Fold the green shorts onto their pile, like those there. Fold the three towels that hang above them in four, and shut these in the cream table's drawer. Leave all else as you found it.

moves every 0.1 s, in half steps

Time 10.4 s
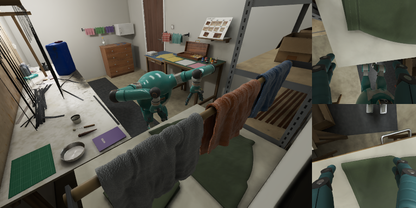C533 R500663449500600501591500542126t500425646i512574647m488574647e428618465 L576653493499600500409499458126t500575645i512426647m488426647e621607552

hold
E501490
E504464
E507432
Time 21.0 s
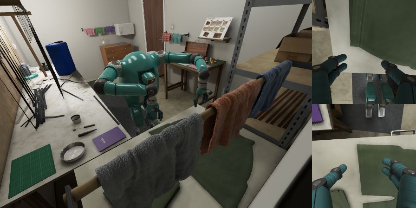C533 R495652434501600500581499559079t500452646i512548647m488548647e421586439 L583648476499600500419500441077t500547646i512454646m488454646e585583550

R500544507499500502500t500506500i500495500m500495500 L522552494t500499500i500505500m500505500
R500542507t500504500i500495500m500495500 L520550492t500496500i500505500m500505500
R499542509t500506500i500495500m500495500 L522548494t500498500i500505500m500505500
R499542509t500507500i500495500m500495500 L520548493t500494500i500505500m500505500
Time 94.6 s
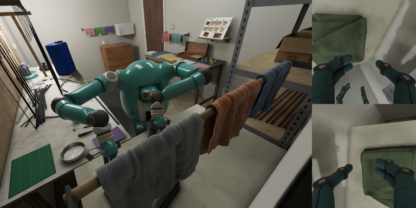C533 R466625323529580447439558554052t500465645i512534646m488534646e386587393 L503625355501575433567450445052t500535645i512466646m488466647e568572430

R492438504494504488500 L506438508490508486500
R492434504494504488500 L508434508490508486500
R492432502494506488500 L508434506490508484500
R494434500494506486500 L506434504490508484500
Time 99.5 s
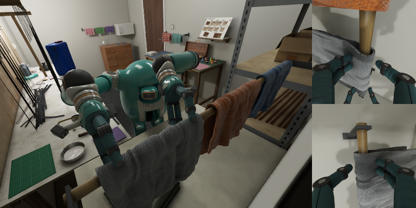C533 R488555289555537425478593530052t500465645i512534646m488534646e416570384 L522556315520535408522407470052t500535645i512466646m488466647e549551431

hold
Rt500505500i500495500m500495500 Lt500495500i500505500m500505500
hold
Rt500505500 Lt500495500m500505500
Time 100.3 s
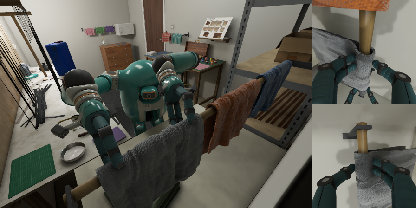C533 R488555289555537425478593530035t500474645i512526646m488526646e416570384 L522556315520535408522407470035t500527645i512474646m488475647e549551431

Rt500505500i500495500m500496500 Lt500495500i500504500m500506500
Rt500505500m500496500 Lt500495500i500504500m500506500
Rt500505500i500495500m500496500 Lt500495500i500504500m500506499
Rt500505500i500495500m500496500 Lt500495500i500504500m500506499
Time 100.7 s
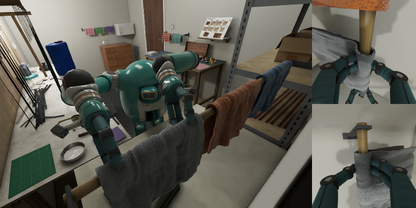C533 R488555289555537425478593530026t500479646i512522646m488522646e416570384 L522556315520535408522407470026t500522646i512478646m488480647e549551431

Rt500505500i500495500m500496500 Lt500494500i500504500m500507499
Rt500506500i500495500m500495500 Li500505500
Rt500502499i500494499m500495500 Lt500498499i500505500m500502499
Ri500493499m500494500 Li500505500
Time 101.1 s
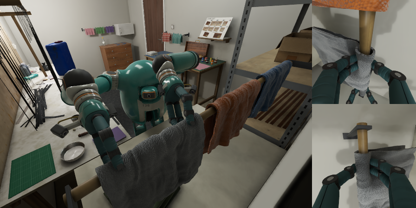C533 R488554290555537425478593530023t500480647i512520647m488520647e416570384 L522556315520535408522407470024t500521647i512480647m488480648e549551431

Ri500493499m500494499 Li500506500
Ri500493499m500493499 Lt500498499i500507499
Rt500502499i500498499m500493499 Li500507499
Ri500497499m500498499 Li500504498
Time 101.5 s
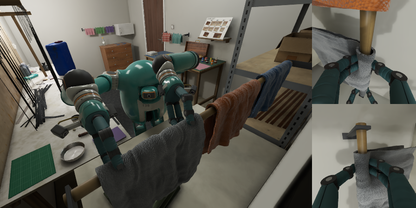C533 R488555290554538425478593530023t500478646i512518648m488518648e416570384 L522556315520535408522407470024t500522646i512482648m488481647e549551431

Rt500507498i500494498m500495498 Lt500493498i500507498m500505499
Rt500511497i500491497m500492497 Lt500489496i500510496m500508497
Rt500514495i500488496m500489496 Lt500487495i500512496m500510497
hold
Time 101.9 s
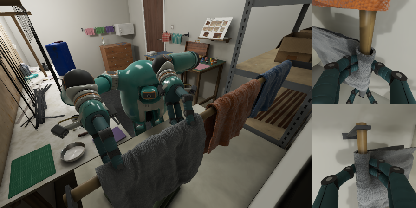C533 R488555289555538425478593530022t500479646i512518647m488518647e416570384 L522556315520535408522407470022t500521646i512482647m488481647e549551431

hold
hold
hold
hold
hold
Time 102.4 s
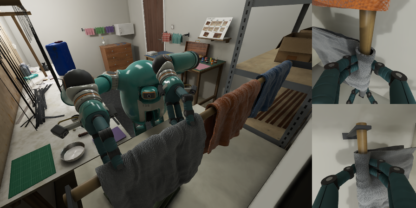C533 R488555289554538425478593530022t500480646i512518647m488518647e416570384 L522556315520535408522407470022t500521646i512482647m488481647e549551431

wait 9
R500498502
L500498502
R498498502 L500498504
R498498504
L498498506
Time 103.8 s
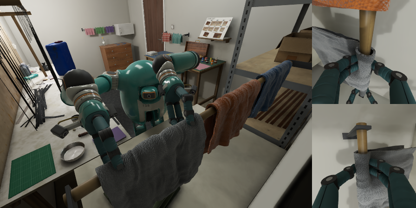C533 R488555289555538425478593530021t500480646i512518647m488518647e415570384 L522556315520535408522407470022t500521646i512482647m488481647e549551431

R498496504
R496496506 L498496506
L498496508
R496496508 L498496510
R494494508 L498496512
